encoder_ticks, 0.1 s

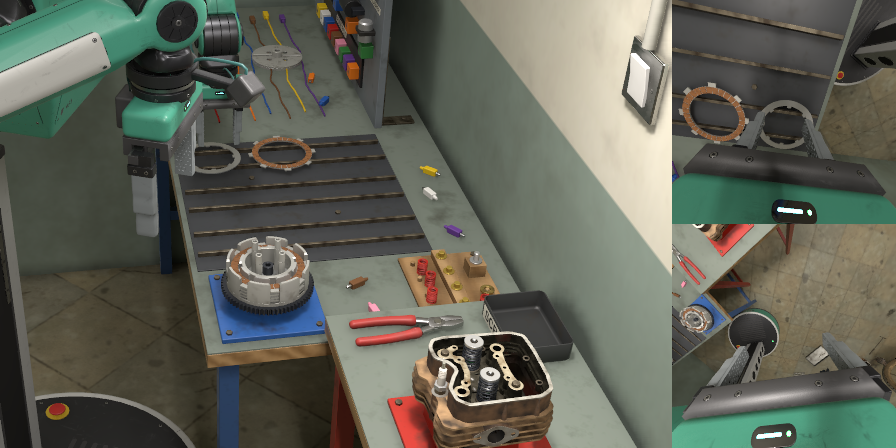R joints 156 81 -132 123 -70 105 -139, 394 -423 503, 0 0 -100, 0 -100 0, 110. L joints 50 92 -113 135 -143 49 -3, 202 407 77, 0 -1 -100, -92 -40 1, 56. Torso joints 769. Base. Camera 728 -1354 1138, -14 82 -56, 98 20 5
3822,2975,548,3452,1255,3244,469,110,2612,3091,767,3585,417,2609,2017,56,769,0,0,2048

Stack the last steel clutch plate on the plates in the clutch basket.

3821,2974,548,3451,1255,3243,469,110,2587,3131,757,3547,412,2540,1974,56,769,0,0,2048
